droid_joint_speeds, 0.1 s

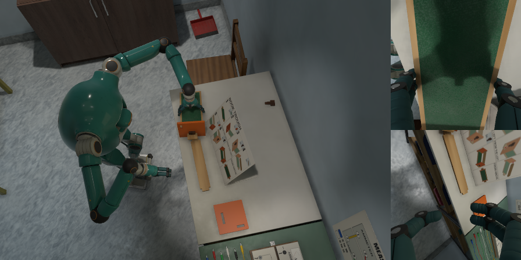R joints 36 72 15 137 77 -97 49, 433 -301 228, 53 15 -83, 84 0 54, 47, tips 0 -32 130, 12 32 130, -12 31 130. L joints 94 63 -83 101 -91 70 70, 496 179 27, 0 -8 -100, 98 18 -1, 126, tips 0 77 144, 12 -77 145, -12 -77 145. Torso joints 430. Base. Camera 743 -775 1827, -10 42 -90, 99 12 -6

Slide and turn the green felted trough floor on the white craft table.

[0.00, 0.00, 0.00, 0.00, 0.00, 0.00, 0.00, 0.63, 0.000, 0.000, 0.000, 0.000, 0.000, 0.000, 0.000, 0.000, 0.000, 0.00, 0.00, 0.00, 0.00, 0.00, 0.00, 0.00, 0.00, 0.000, 0.080, -0.022, 0.000, -0.067, -0.026, 0.000, -0.076, -0.026, 0.000, 0.000, 0.000, 0.00]
